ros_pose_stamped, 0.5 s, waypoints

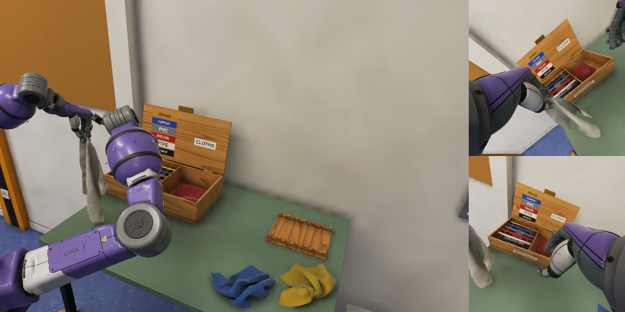R 555 -183 301, 8 27 -96, 100 -6 7, 40, tips 15 19 125, 21 74 126, 4 74 125, -13 74 121. L 562 31 321, 9 -2 -100, -98 16 -9, 0, tips 15 -40 125, 21 -51 126, 4 -48 126, -13 -47 122. Base. Camera -154 -777 787, 83 32 -46, 39 -92 6
right_pose: {position: {x: 0.5552, y: -0.1827, z: 0.3013}, orientation: {x: -0.718, y: -0.682, z: -0.121, w: 0.069}}
right_gripper: {position: 0.0402}
right_thumb: {thumb_x: 0.0151, thumb_y: 0.0191, thumb_z: 0.1246}
right_index: {index_x: 0.0211, index_y: 0.0742, index_z: 0.1255}
right_middle: {middle_x: 0.0040, middle_y: 0.0744, middle_z: 0.1254}
right_ring: {ring_x: -0.0126, ring_y: 0.0745, ring_z: 0.1214}
left_pose: {position: {x: 0.5621, y: 0.0312, z: 0.3208}, orientation: {x: -0.646, y: 0.762, z: -0.034, w: 0.027}}
left_gripper: {position: 0.0000}
left_thumb: {thumb_x: 0.0155, thumb_y: -0.0400, thumb_z: 0.1249}
left_index: {index_x: 0.0213, index_y: -0.0508, index_z: 0.1258}
left_middle: {middle_x: 0.0038, middle_y: -0.0475, middle_z: 0.1258}
left_ring: {ring_x: -0.0126, ring_y: -0.0470, ring_z: 0.1215}
base: {forward: 0.0000, left: 0.0000, turn_left: 0.000}

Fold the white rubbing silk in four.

right_pose: {position: {x: 0.5443, y: -0.2060, z: 0.2840}, orientation: {x: -0.739, y: -0.614, z: -0.226, w: 0.160}}
right_gripper: {position: 0.0401}
right_thumb: {thumb_x: 0.0149, thumb_y: 0.0183, thumb_z: 0.1243}
right_index: {index_x: 0.0210, index_y: 0.0743, index_z: 0.1256}
right_middle: {middle_x: 0.0041, middle_y: 0.0747, middle_z: 0.1256}
right_ring: {ring_x: -0.0132, ring_y: 0.0740, ring_z: 0.1219}
left_pose: {position: {x: 0.5619, y: 0.0296, z: 0.3392}, orientation: {x: -0.608, y: 0.792, z: -0.041, w: 0.034}}
left_thumb: {thumb_x: 0.0165, thumb_y: -0.0529, thumb_z: 0.1205}
left_index: {index_x: 0.0202, index_y: -0.0423, index_z: 0.1230}
left_middle: {middle_x: 0.0044, middle_y: -0.0433, middle_z: 0.1235}
base: {forward: 0.0001, left: -0.0001, turn_left: 0.000}
